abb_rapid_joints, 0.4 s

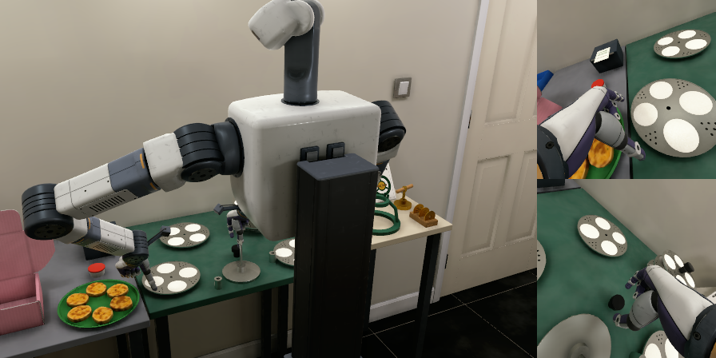R joints 34 18 -68 87 4 -69 68, 534 -29 68, 0 0 -100, 100 0 0, 37, tips 15 11 124, 15 82 125, 6 44 74, -10 40 66, -21 39 59. L joints 42 63 -95 103 -5 -38 118, 453 296 51, 8 -25 -96, -96 -28 -1, 72, tips 15 12 123, 15 -106 124, 6 -44 74, -10 -40 66, -21 -39 60. Torso joints 892. Base. Camera -887 499 937, 84 -38 -39, -41 -91 1
T_ROB_R: MoveAbsJ [33.9,18.3,-68.3,86.9,4.1,-68.6,67.7], vmax, fine, tool0;
T_ROB_R: g_MoveTo 36.5;
T_ROB_R: Set_thumb [15.1,11.2,124.3];
T_ROB_R: Set_index [15.5,81.9,125.3];
T_ROB_R: Set_middle [6.5,43.6,74.1];
T_ROB_R: Set_ring [-9.5,40.5,66.0];
T_ROB_R: Set_little [-21.4,38.6,59.1];
T_ROB_L: MoveAbsJ [42.2,63.4,-95.5,103.4,-4.6,-38.0,118.0], vmax, fine, tool0;
T_ROB_L: g_MoveTo 71.8;
T_ROB_L: Set_thumb [15.1,12.3,123.0];
T_ROB_L: Set_index [15.4,-105.6,123.8];
T_ROB_L: Set_middle [6.0,-43.5,74.4];
T_ROB_L: Set_ring [-9.7,-40.1,66.3];
T_ROB_L: Set_little [-21.4,-39.0,59.9];
Set_torso [891.7];
Set_base [0.0,0.0,0.0];

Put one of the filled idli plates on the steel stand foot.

T_ROB_R: MoveAbsJ [32.8,17.4,-68.5,83.5,2.5,-65.9,68.7], vmax, fine, tool0;
T_ROB_R: g_MoveTo 36.7;
T_ROB_R: Set_thumb [15.2,10.8,124.1];
T_ROB_R: Set_ring [-9.6,39.8,65.3];
T_ROB_R: Set_little [-21.2,38.6,59.2];
T_ROB_L: g_MoveTo 71.5;
T_ROB_L: Set_thumb [15.0,12.0,123.1];
T_ROB_L: Set_index [15.6,-105.7,124.2];
T_ROB_L: Set_middle [6.0,-43.5,74.3];
T_ROB_L: Set_ring [-9.8,-40.4,66.5];
T_ROB_L: Set_little [-20.6,-39.0,59.2];
Set_base [0.0,-0.1,0.0];
